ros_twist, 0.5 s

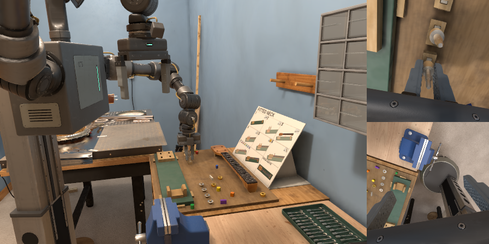R 381 -280 1342, 0 0 -100, -70 -72 0, 110. L 456 348 926, 0 0 -100, 98 21 0, 17. Base. Camera 502 -921 1417, -5 97 -23, 100 4 -4

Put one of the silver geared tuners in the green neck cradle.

right_twist: {linear: {x: 0.000, y: 0.000, z: 0.000}, angular: {x: 0.00, y: 0.00, z: 0.00}}
right_gripper: {position: 0.110}
left_twist: {linear: {x: -0.005, y: 0.002, z: 0.044}, angular: {x: 0.00, y: 0.00, z: 0.00}}
left_gripper: {position: 0.000}
cmd_vel: {linear: {x: 0.000, y: 0.000}, angular: {z: 0.000}}
